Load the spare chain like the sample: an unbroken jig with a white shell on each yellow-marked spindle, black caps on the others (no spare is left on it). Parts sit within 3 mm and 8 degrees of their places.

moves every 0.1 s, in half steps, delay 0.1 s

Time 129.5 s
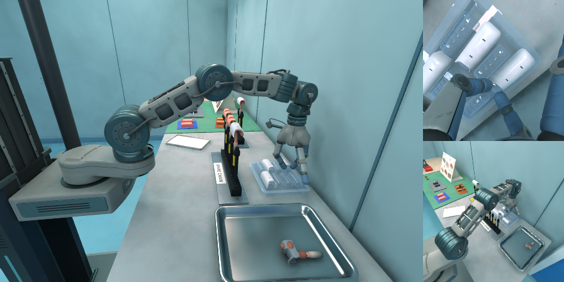C524 R570594408500600500600500505011t500484658i624500638m500515658r376500638e501519393

R500500512
R499496508t500489500m500512500
R499490506t500488500
R499486518500492498500m500510500
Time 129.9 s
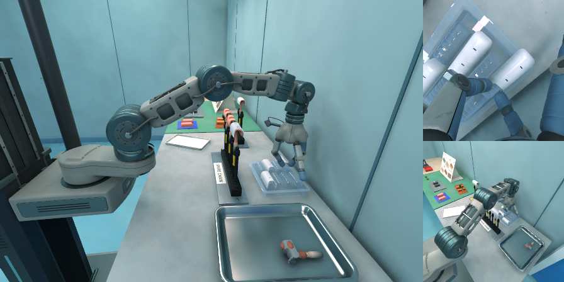C524 R570594412500600500600500505016t500482658i624500638m500517658r376500638e501519395

R500488540500478498500
R497492558500468500500
R498498564500464500500
R498506552500468500500
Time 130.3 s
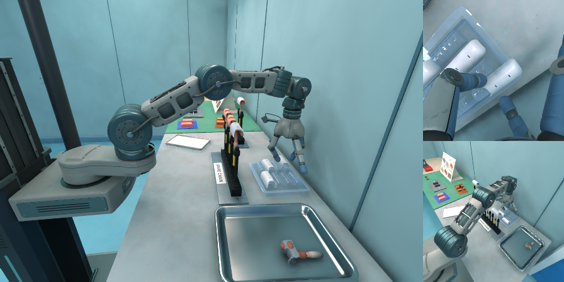C524 R570591419500600500598500518035t500473658i624500638m500527658r376500638e500520399

R499512532500476500500
R500518512500484500500
R499520504
R500518500
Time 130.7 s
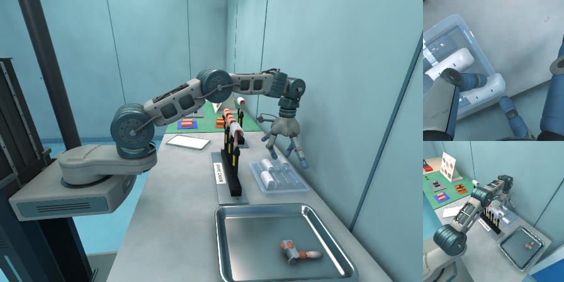C524 R569594427500600500593500536036t500473658i624500638m500527658r376500638e501523404

R500512500
R500508500
hold
hold
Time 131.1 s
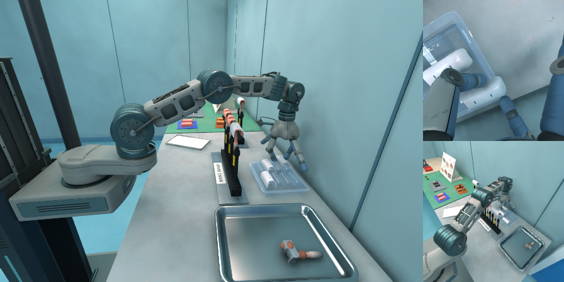C524 R569596427500600500593500537036t500473658i624500638m500527658r376500638e501523404

Rt500506500m500494500
hold
Rt500506500m500494500
Rt500502499m500497499
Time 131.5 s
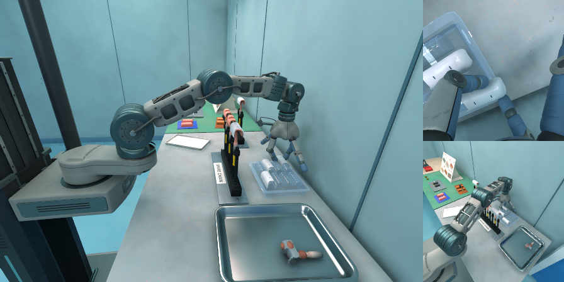C524 R569597427500600500593500537028t500477658i624500638m500524658r376500638e501523404

Rt500505497i497500502m500493496r503500502
Ri495500505r505500505
Rt500505498i493500506m500492497r507500506
Ri493500505r507500505
